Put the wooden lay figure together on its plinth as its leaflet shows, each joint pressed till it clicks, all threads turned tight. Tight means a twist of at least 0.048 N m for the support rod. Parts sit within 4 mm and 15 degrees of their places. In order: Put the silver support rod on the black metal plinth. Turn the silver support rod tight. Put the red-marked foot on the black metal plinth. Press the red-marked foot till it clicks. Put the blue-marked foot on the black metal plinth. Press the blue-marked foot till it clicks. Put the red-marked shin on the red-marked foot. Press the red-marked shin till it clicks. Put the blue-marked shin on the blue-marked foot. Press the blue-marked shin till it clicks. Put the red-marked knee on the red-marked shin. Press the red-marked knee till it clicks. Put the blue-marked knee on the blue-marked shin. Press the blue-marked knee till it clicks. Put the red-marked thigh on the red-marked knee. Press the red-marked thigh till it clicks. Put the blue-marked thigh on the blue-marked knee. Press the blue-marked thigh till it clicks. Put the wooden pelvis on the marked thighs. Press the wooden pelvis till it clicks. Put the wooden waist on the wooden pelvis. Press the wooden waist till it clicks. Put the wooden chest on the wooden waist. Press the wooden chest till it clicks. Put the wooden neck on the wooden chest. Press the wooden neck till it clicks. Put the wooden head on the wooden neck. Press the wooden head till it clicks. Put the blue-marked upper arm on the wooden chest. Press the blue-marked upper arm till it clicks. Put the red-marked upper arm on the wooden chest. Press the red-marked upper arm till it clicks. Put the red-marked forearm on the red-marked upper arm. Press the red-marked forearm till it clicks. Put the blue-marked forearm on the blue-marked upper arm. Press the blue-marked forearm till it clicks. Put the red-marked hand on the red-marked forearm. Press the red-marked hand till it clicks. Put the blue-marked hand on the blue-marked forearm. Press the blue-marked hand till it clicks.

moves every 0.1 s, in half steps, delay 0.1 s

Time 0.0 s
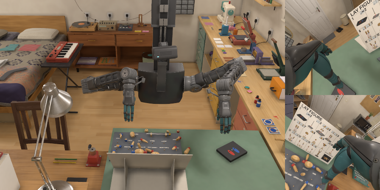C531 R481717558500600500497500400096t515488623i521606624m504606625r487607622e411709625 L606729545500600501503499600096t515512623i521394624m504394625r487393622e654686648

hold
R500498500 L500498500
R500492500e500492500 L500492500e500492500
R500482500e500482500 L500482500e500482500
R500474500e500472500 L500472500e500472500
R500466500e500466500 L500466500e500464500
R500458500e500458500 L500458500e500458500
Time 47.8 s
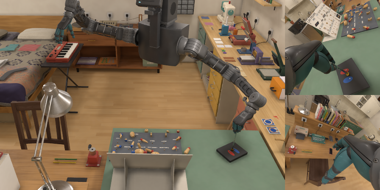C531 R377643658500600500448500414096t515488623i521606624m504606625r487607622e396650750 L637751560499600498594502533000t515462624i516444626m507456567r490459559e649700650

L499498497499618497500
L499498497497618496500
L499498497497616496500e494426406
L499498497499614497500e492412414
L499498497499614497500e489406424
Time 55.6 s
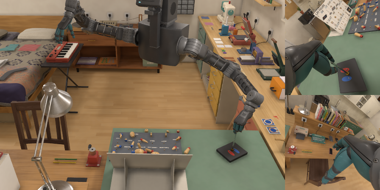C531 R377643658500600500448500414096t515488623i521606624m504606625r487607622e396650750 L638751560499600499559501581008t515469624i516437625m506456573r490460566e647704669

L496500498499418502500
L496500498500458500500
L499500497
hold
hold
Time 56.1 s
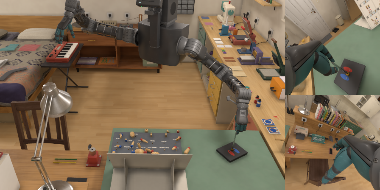C531 R377643658500600500448500414096t515488623i521606624m504606625r487607622e396650750 L637751560499600499516502599008t515469624i516437625m506456574r490460566e641712673

Lt500495500i500504500
hold
Li500505500
Lt500496500i501505500
Lt500496500i501505500
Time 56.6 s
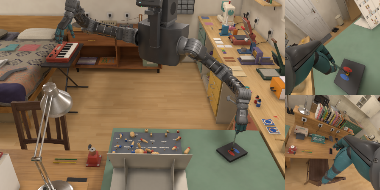C531 R377643658500600500448500414096t515488623i521606624m504606625r487607622e396650750 L637751560499600499516502599000t515464624i516442626m506456574r490460566e641712673

Lt500496500i500501500
Lt500496500i500499500
Lt500497499i501506498m500500499
Lt500495498i501510497m500500497r500500497
hold
L499500502500510500500t500494498m500500497r500500497
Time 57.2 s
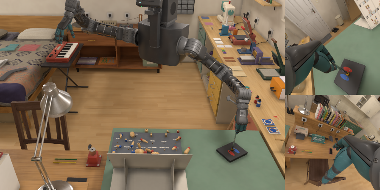C531 R377643658500600500448500414096t515488623i521606624m504606625r487607622e396650750 L637751560499600499516502599000t515462624i516444626m506456572r490460564e641712673

L499500502500546500500m500500497r500500497
L501500503498582499500t501494498m500500497
L502500501498606499500m500500497r500500497
L499500502498616499500
L499500502499620497500m500500497r500499498
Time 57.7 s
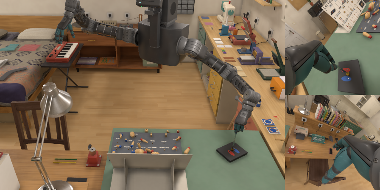C531 R377643658500600500448500414096t515488623i521606624m504606625r487607622e396650750 L637751560499600498575502566000t515461624i516443626m506456568r490460560e648704662

L499500502499618497500
L499500502498618499500
L500498500498618499500
L500498500499618497500
L500498500499616497500e492432400
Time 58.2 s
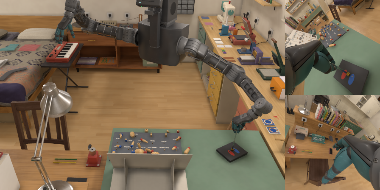C531 R377643658500600500448500414096t515488623i521606624m504606625r487607622e396650750 L637751560498600498595501470000t516462624i516444626m507456566r490459559e649693636

L501498498499616497500e491416411
L501498498497616496500
L501498498497618496500
L498498499498612499500
L498498499500576500500
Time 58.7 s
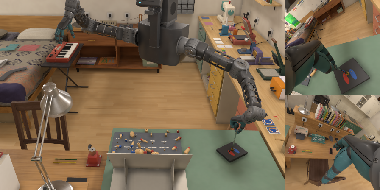C531 R377643658500600501448500414096t515488623i521606624m504606625r487607622e396650750 L638751560499600498525499403000t517462624i516445625m507456566r490459559e646677619

L498500499500534500500
Lt498493498i501505498r500499499
L496500498t498494498i501504499
Lt497496499i500503500m500500501r500500501
Li500503499
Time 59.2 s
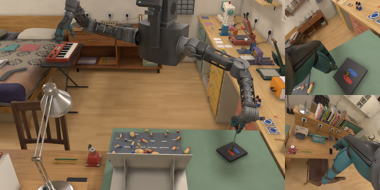C531 R377643658500600500448500414096t515488623i521606624m504606625r487607622e396650750 L638751560499600499510499401000t517462624i516445626m507456566r490458558e646676618

L497500501500494500500t498498499i500502499r500500501
L497500501500484500500t500499500i500501499m500500499r500500499e502496501
L498502499499460502500t500502500i500498500m500500499
L498500499499426502500t500503500i500496500r500500499
L497502501501400503500t500507500i500493500m500500502r500500501
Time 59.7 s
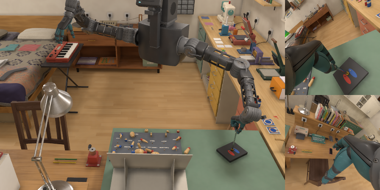C531 R377643658500600500448500414096t515488623i521606624m504606625r487607622e396650750 L637751560499600498537499407000t517464624i516443626m507456566r490458558e647677620

L500502500503388504500t499506500i499493500m500499503r500501504
L500502500503386504500t499504500m500499504r500501505e519552574
L501502503502386501500t499501500i499498500m500499503r500501505
L501500503502388501500r500501504
L502502501501388503500m500500502e508556602
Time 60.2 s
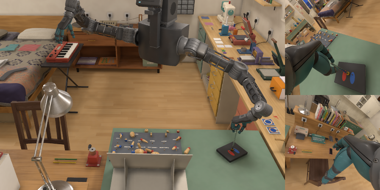C531 R377643658500600500448500414096t515488623i521606624m504606625r487607622e396650750 L637751560499600499598501479008t516469625i515437625m507455570r490460564e651690638

L501500498501386503500r500500502
L502500501502386501500m500500502
L499500502501388503500e494532604
L500500500501388503500m499500501
L498500499501388503500m499501501e469548583
